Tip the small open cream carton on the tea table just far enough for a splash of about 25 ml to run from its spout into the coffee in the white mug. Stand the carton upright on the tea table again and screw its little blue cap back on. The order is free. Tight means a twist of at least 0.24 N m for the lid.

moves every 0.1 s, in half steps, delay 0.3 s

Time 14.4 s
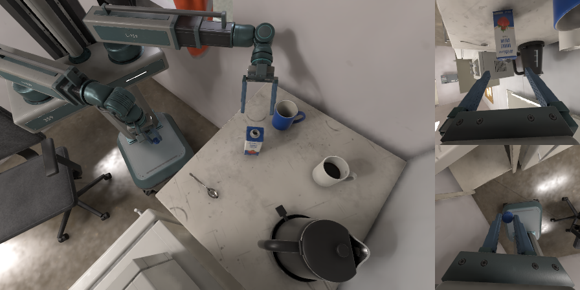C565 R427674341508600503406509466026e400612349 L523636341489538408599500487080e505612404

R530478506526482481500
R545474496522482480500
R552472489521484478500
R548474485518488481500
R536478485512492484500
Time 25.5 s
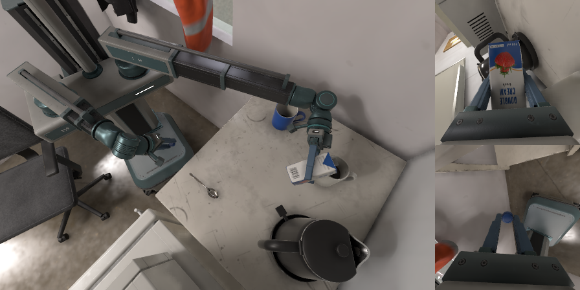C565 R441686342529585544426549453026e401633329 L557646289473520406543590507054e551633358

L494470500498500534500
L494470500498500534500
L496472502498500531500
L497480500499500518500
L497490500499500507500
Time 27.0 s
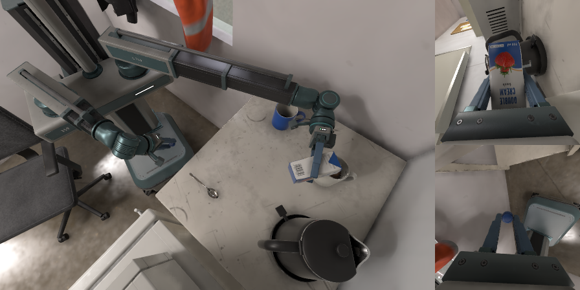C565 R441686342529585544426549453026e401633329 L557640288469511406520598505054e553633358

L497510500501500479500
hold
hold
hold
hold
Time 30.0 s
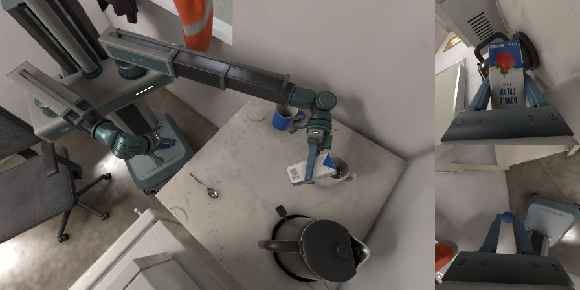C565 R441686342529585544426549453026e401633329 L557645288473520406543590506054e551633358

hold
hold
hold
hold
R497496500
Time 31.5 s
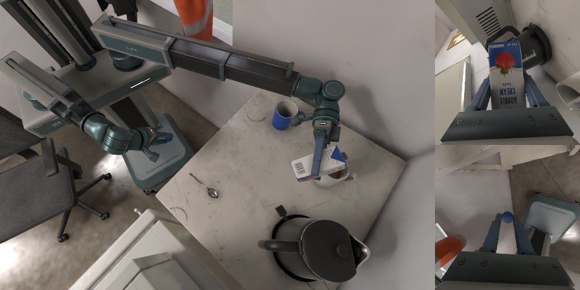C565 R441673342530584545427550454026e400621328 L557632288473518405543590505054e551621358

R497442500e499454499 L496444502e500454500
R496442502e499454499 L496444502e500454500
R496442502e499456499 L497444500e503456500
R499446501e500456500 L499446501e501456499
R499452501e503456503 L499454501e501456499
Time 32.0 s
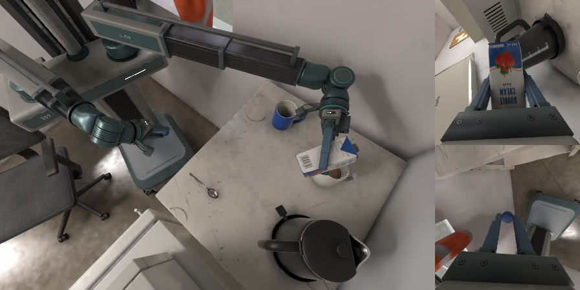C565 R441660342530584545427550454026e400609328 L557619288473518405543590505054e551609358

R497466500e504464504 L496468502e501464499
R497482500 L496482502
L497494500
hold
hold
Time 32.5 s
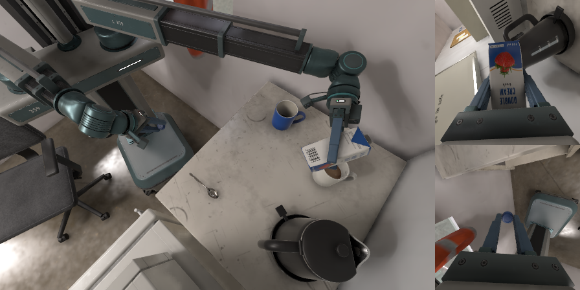C565 R441650342529585544427549453026e401597329 L557609288473520406543590506054e551597358

hold
hold
hold
hold
L492502500501502493500
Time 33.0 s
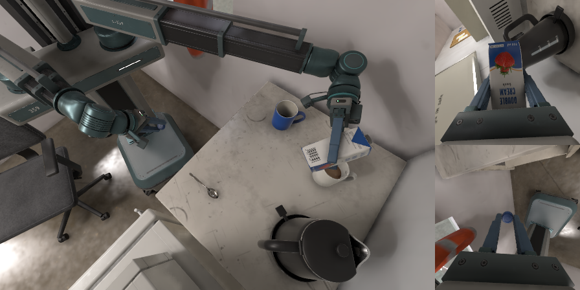C565 R441650342529585544426549453026e401596329 L557609288473520406543590506054e551596358

L486508500502506486500
L479514505504508479500
L476518508504510473500
L471522514505512469500
L468526516505512466500
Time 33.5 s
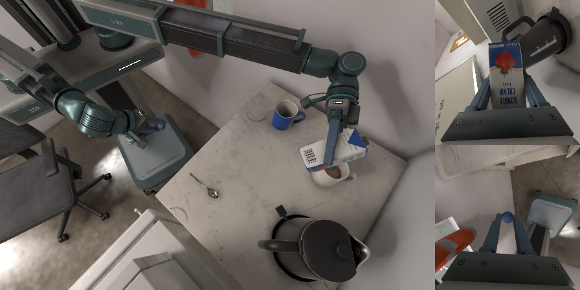C565 R441650342529585544426549453026e401596329 L556611288472522407549587506054e550596357

L467532524508512466500
L467538529512514467500
L466544533515514470500
R500496500501500499500 L467546535518514473500
R513494495503500497500 L467548538519514471500
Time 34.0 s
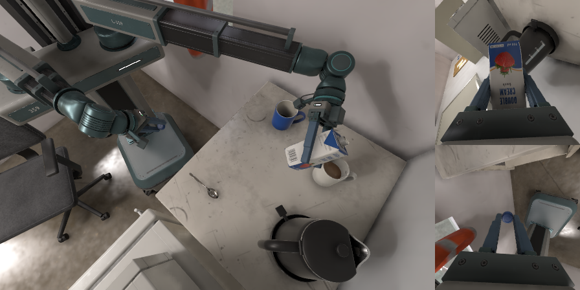C565 R441650342529585544426549453026e401596329 L548619292471536411573569504054e544596358

R532490489504500496500 L470548540519514471500
R555486483508500494500 L469548542520516473500
R570484478510500493500 L470546543522516474500
R581480472511500491500 L470544543522516474500
R586478471512500490500 L472542545521516475500
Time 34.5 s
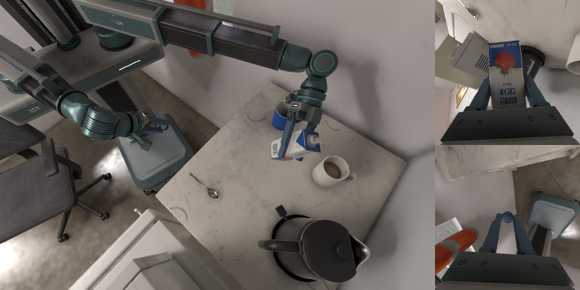C565 R446649341530584546427551454026e404596327 L541632302472557423589546502054e536596361

R587476469512500490500 L472540545522518477500
R588476468512500490500 L472538545522518477500
R591474468512500490500 L470536546522520477500
R587474469514502491500 L472532545523520478500
R587474469514502491500 L473528543523520478500
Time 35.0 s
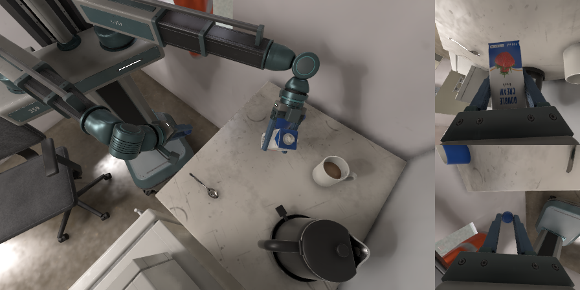C565 R468644333536576554432561460026e422596314 L534645313477576440597526495054e526596363

R585474468512500490500 L473526543523520478500
R587472467512500490500 L473524543525520480500
R584472467512502490500 L474520542524520481500
R577474468511502491500 L476514537522518482500
R564476473510500493500 L478510532519516485500
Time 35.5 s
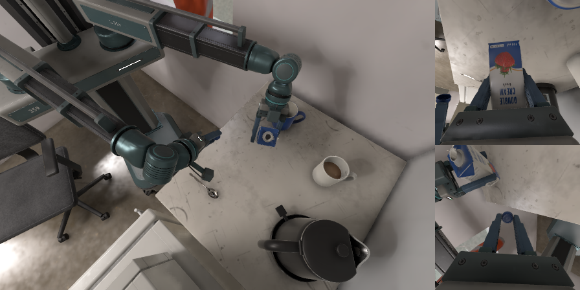C565 R493638325541566562437570467026e443596301 L527654325484591461598508480054e515596362

R548480479508500494500 L484506523515512490500
R534484485 L488502516513508493500
R514490494503500497500 L492500509
R503494500
L497496503
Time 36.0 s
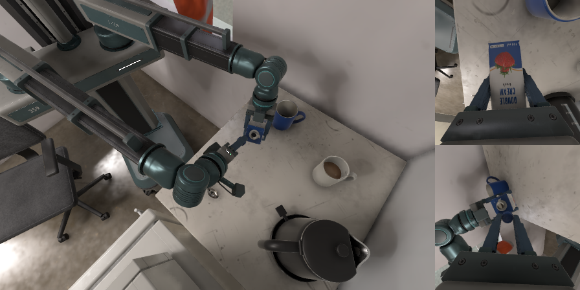C565 R511633318545558567440576474026e459596289 L522658333492597479594500467054e505596360

hold
hold
hold
R508502521493506496500
R517508541486512492500
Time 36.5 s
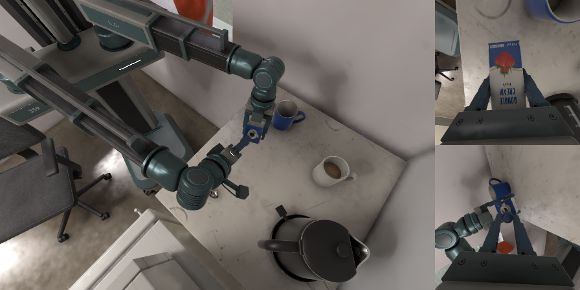C565 R512633317546558568441577475026e461596288 L521658334493598480594500466054e504596360

R518512539483512492500
R512510522486510495500
R506504508491506497500
hold
R497496500
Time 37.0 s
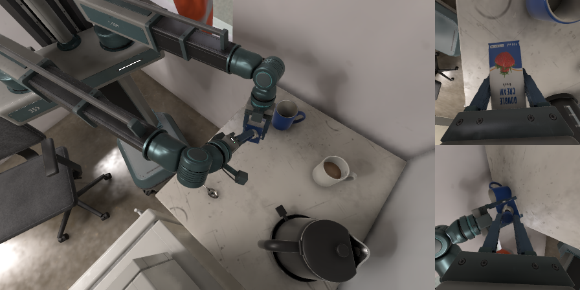C565 R515635323552562559442577471026e460596298 L521658334493598480594500466054e504596360

hold
hold
hold
R500498503
R503498506499498501500
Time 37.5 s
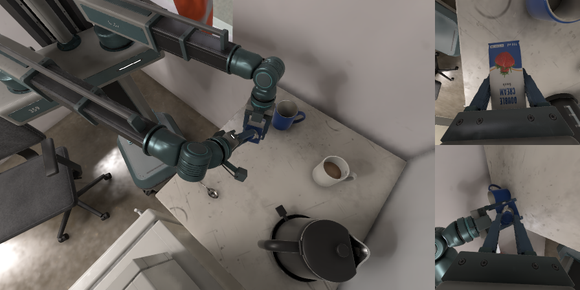C565 R516636324554563557442576470026e459596301 L521658334493598480594500466054e504596360

R504498504
R503498500
R504498498
R504496498
R503496500501496501500
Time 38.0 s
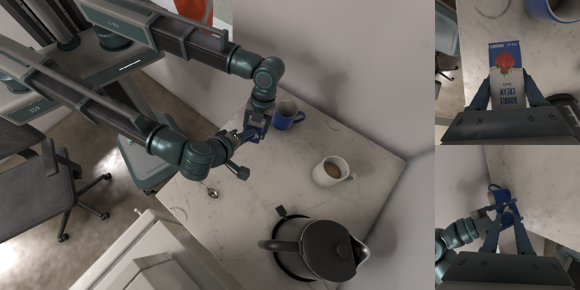C565 R517636325553563557442576469026e461596301 L521658334493598480594500466054e504596360

R501496501504492504500
R501498501506486508500
R500498503509484511500
R499496501507482513500
R497496503507482513500
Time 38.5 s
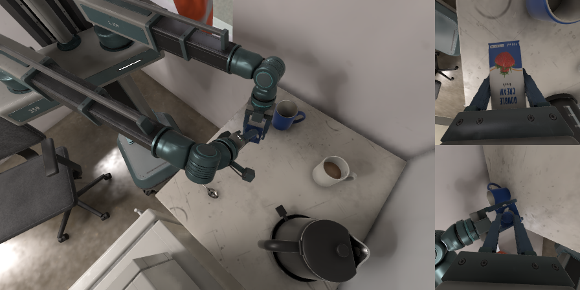C565 R518637324548564560441574468026e464596299 L522658334493598480594500467054e504596360

R496496504506482514500
R496498504505482513500
R497496503503488508500
R497494503
hold
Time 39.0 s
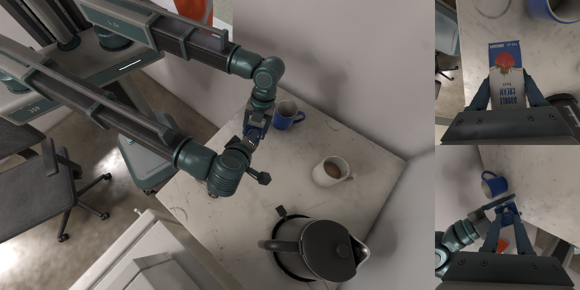C565 R518637325529565570438569462027e476596293 L521658334493598480594500466054e504596360

hold
R497494503506514514500
R497496503512530534500
R497496503521550556500 L499494499501500499507
R497494503527566573500
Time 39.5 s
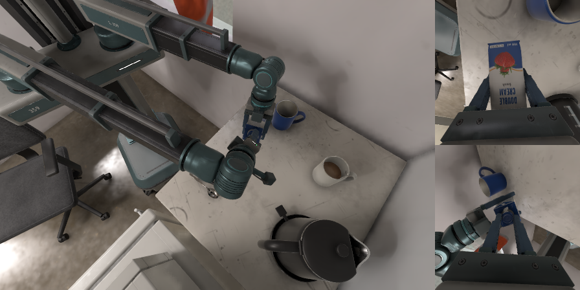C565 R518637325526565572437567462026e479596292 L521658334493598480594500467055e504596360

R496494504532572580500
R496496504533572581500 L496496499
R496496504533572581500
R497494503533574581500
R497494503533574581500
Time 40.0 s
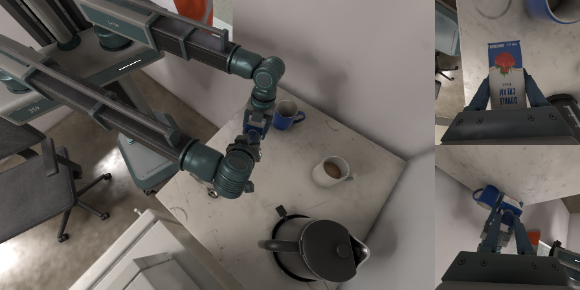C565 R518637325526565571404521517026e479596292 L522658334493598481594500467056e504596359

R497494503533572581500
R497494503533572581500
R497492503535572583500
R496492504535572580500
R497490506535574580500
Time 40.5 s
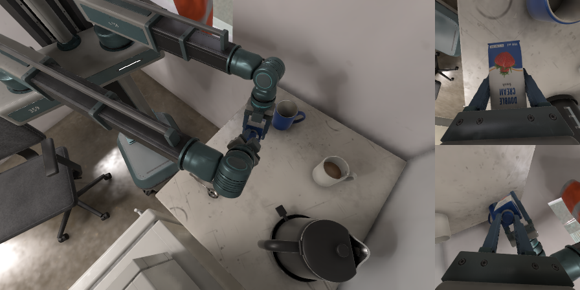C565 R518638325526566571448448568026e479596292 L521658334493598481595501467056e504596359

R497490506535574580500
R499490504535574580500
R499488504535574580500
R499488504536574578500
R499488504535574577500
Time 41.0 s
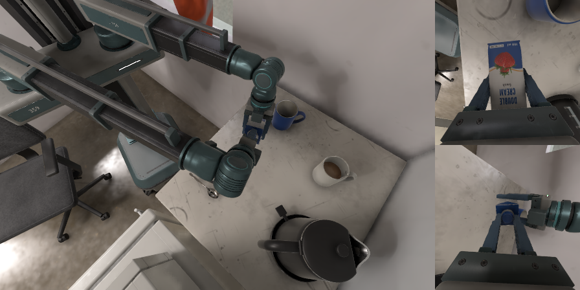C565 R518638325525566570544427553026e479596292 L522658334493598482594500467056e504596359

R499488504533574575500
R500490503532572571500
R500490503527564564500
R499490501524556556500
R499492501520546543500
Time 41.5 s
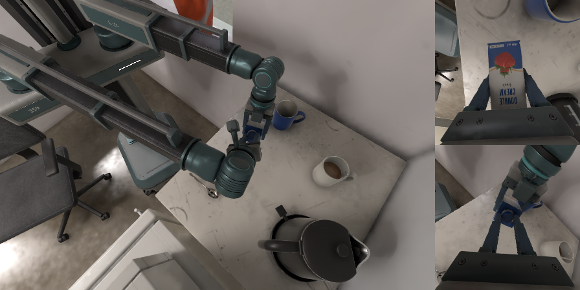C565 R518638325524566571597478488026e480596292 L522658334494598480594499466056e504596359

R499492501515536534500
R499494501512528528500
R497494500511524524500
R497494500511524524500
R497494500511524524500
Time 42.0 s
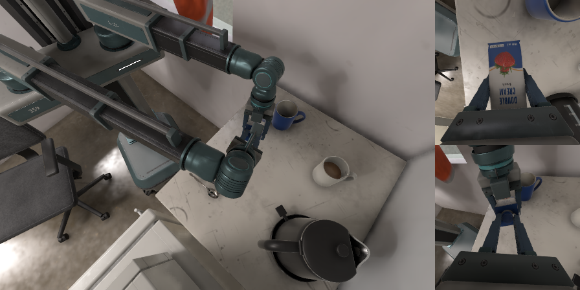C565 R518638325525565572582525449026e479596292 L521658333493598480594500466056e504596360

R497494500511524524500
R497496500498496496500 L499494501499500499500
hold
R494498500497492494500 L496494502
hold
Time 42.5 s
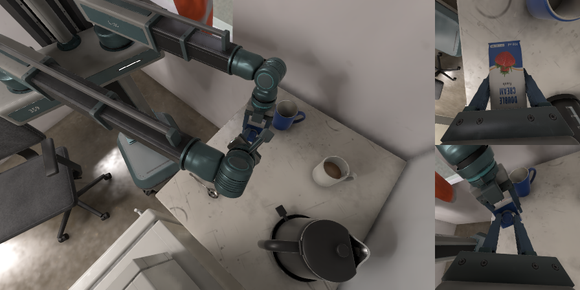C565 R519637325526565572565543438026e479596292 L521658333491598481594502465056e505596359

hold
R497498500500504506500
R496498502502508510500
R496498502503510511500
R497498500503506508500
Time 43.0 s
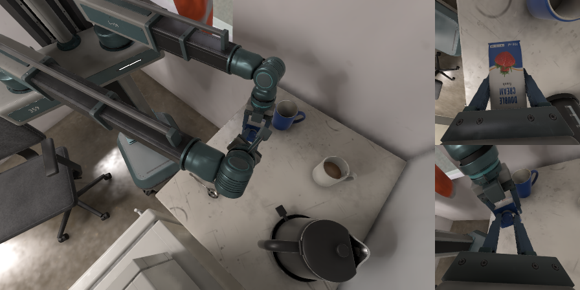C565 R518637325525565572571539441026e479596292 L521658333492598481594501466056e504596359

R497498500502504504500
R497498500500502503500
hold
hold
R496498502500502503522
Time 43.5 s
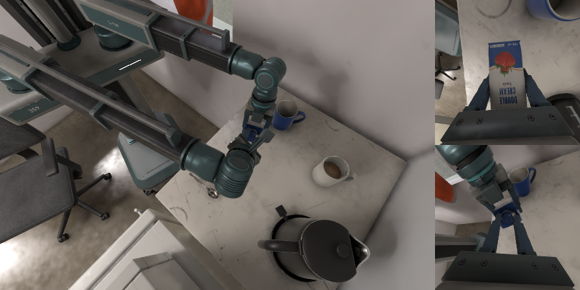C565 R518637325525565572565544438026e479596292 L521658333491598481594502465056e505596359

hold
hold
hold
hold
hold
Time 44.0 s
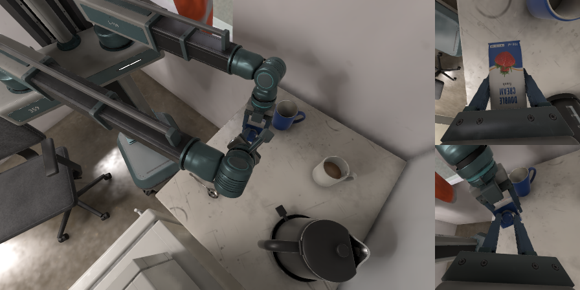C565 R518637325525565572565544437034e479596292 L521658333491598481594501465056e505596359

hold
hold
hold
hold
hold
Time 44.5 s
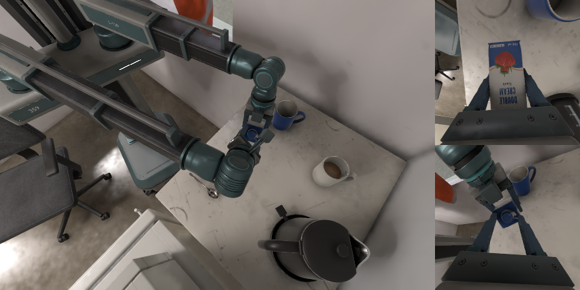C565 R518638325525565572564544437048e479596292 L521658333492598480594501466056e504596359

hold
R493484490507500498500
R488472478514502497500
R488460466520504491500
R489448462525504488500
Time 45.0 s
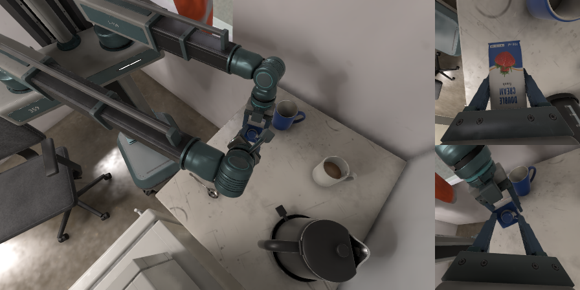C565 R518637326525565572564545437048e479596292 L521658333492598480594501466056e504596359

R490438461528506485500 L497492500494498500500
R493432461529510481500 L496488499487496505500
R492434465526510481500 L494482497479494508500
R491442466522508482500 L494476494473492508500
R491454472518506487500 L494468492468490508500
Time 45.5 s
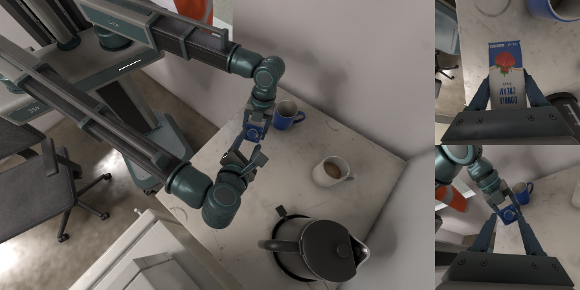C565 R516626316533546582566551445048e474596280 L521657333492597478594500467056e504596360

R492466482512504490500 L494462492466490509500
R495480490 L496456493463490509500
R497490497 L496452493465488508500
L496448493465488508500
L494444494463488507500
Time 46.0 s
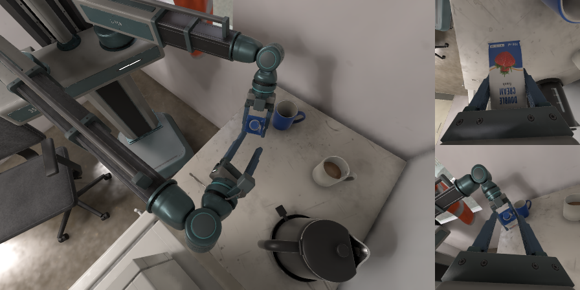C565 R515614309543528586569551449048e467596270 L520651331487586452597500474056e506596372

L496440493465488505500
L497438494465488505500
L497438494466486504500
L497442497470484502500
L496460499480482501500
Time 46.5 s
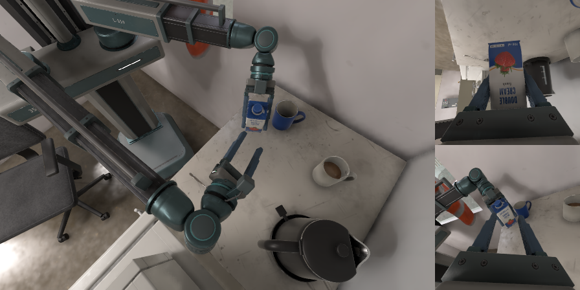C565 R515614308543528586569551449048e467596270 L520637329489565425599500485056e503596385

L497480500492484500500
L497492500497490500500
hold
hold
hold
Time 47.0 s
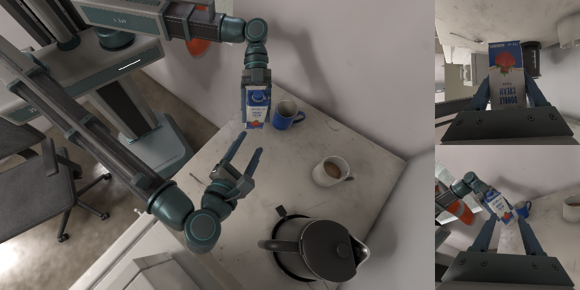C565 R515614308543528586569551449048e467596270 L520628329499550413600500499056e497596391

hold
R496498502 L496500502
R496508502e499514499 L496508502e499514501
R497522500e499526499 L499522501e500526500
R497536500e500538500 L499536501e500538500
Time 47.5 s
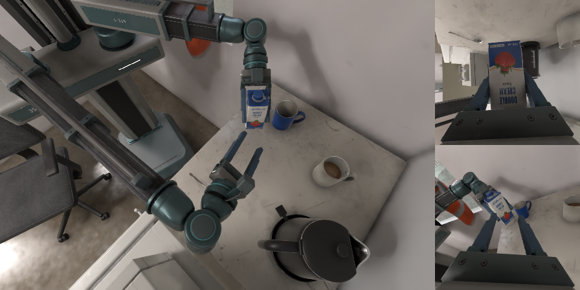C565 R515614308543528586569551449048e467596270 L520628329500550413600500500056e496596391

R497546500e500544500 L497548500e500544497
R497556500e500546503 L496556502e498546496
R497554500e500546503 L496554502e498546496
R496548502e499546501 L497548500e499546499
R496544502e499544501 L497546500e499544499
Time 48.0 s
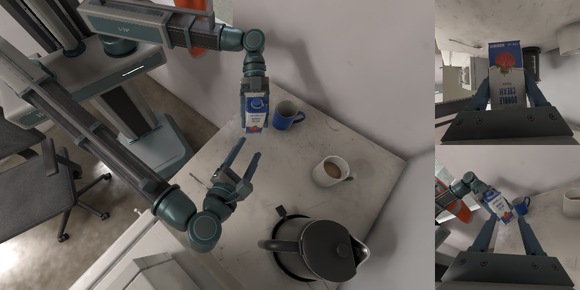C565 R515623308543528586569551448048e467604270 L520637329500551414600500500056e496604391

R497546500e500544500 L499548501e499544499
R497544500e500544500 L497546503e500544500
R497546500e500546500 L496546502e499546499
R496546502e500546500 L496548502e499546499
R497546500e500544500 L497546500e499544499
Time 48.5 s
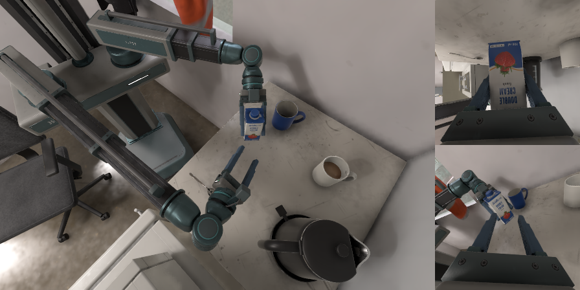C565 R515636308543529585569551448048e467616270 L520650329500552414600500500056e496616391

R499542501e500546500 L499544501e500546500
R499536501e499546499 L499536501e500546503
R496522502e499532499 L497522500e500532503
hold
hold
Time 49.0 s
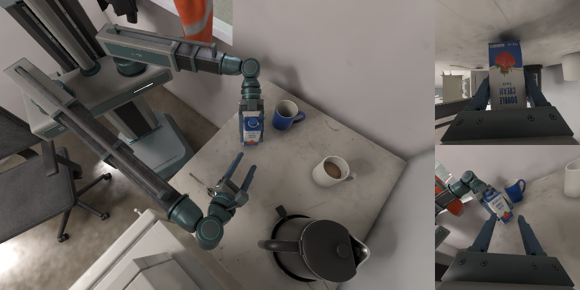C565 R515648308543529586569551448048e467629270 L520662329500551414600500500056e496629391

L499498501501500499507
hold
hold
L499498501500500500507
hold
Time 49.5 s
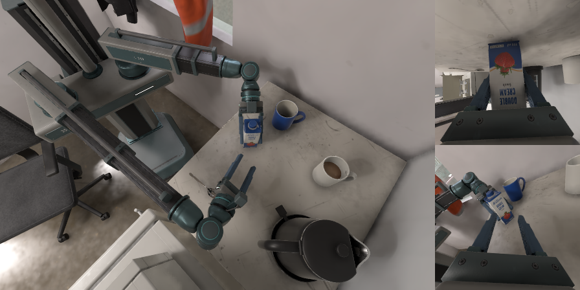C565 R515651308543528586569551449048e467633270 L520664329500550413600500500054e496633391

hold
L497498500501500499526
hold
hold
hold
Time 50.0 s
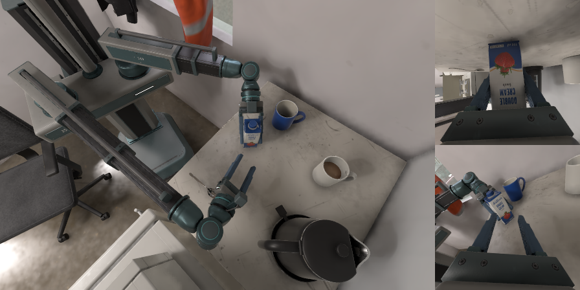C565 R515651308543528586569551449048e467633270 L520664329500550413600500500054e496633391

hold
hold
hold
hold
L499496504
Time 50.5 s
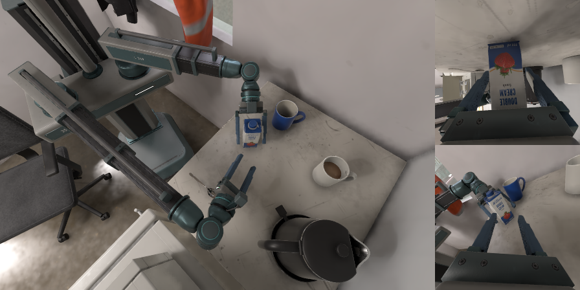C565 R515651308543528586569551449048e467633270 L520665329500550413600500500080e496633391

L498496514
L498496526
L497496538
L497496550
L496496557
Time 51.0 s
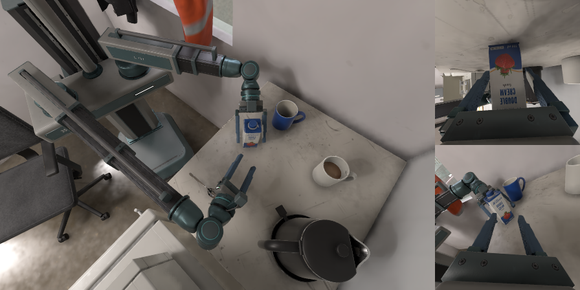C565 R515651308543528586569551449048e467633270 L520665330500550414600499500080e496633392

L497496558500500500500
L499496554
L498496545
L498496534
L496496524
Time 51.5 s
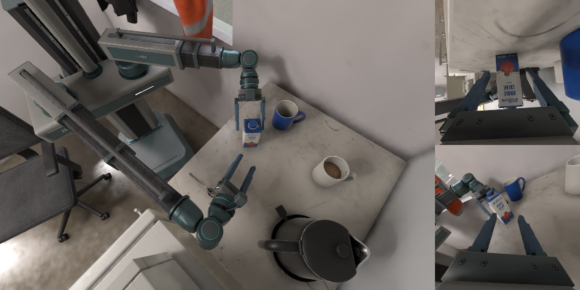C565 R515651308543528586569551449048e467633270 L520664344500550413600500500080e495633403

L497498511
hold
hold
L497496500
hold
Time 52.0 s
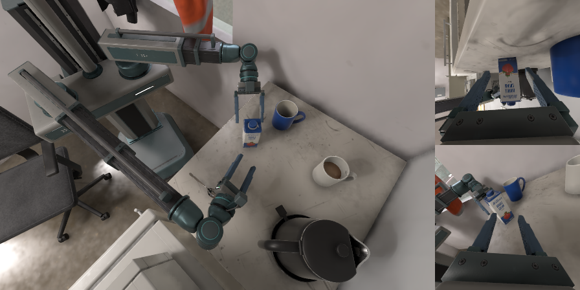C565 R515651309543528586569551449048e467633270 L520665351500550413600500500080e495633409

hold
hold
hold
hold
hold
